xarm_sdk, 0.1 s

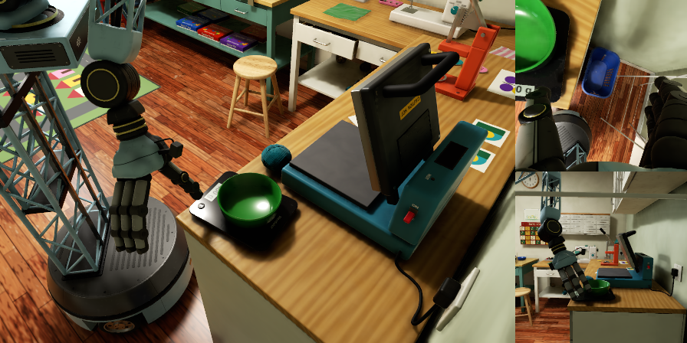R 375 -486 100, 20 -43 -88, -58 -78 24, 152, tips 0 -101 172, 30 98 174, 0 98 174, -30 98 174. Camera 504 -961 668, 9 71 -70, 99 -14 -1
arm.set_servo_cartesian([375.2, -485.7, 99.6, 164.4, -24.2, -30.4])
arm.set_gripper_position(850)
arm.move_thumb(0.0, -100.6, 171.6)
arm.move_index(30.3, 98.2, 173.7)
arm.move_middle(0.0, 97.8, 173.7)
arm.move_ring(-30.3, 97.7, 174.0)

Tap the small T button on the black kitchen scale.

arm.set_servo_cartesian([372.9, -485.4, 95.3, 163.9, -24.1, -30.6])
arm.move_thumb(0.0, -99.7, 171.5)
arm.move_index(30.3, 97.5, 173.4)
arm.move_middle(0.0, 97.9, 173.6)
arm.move_ring(-30.3, 97.8, 174.0)
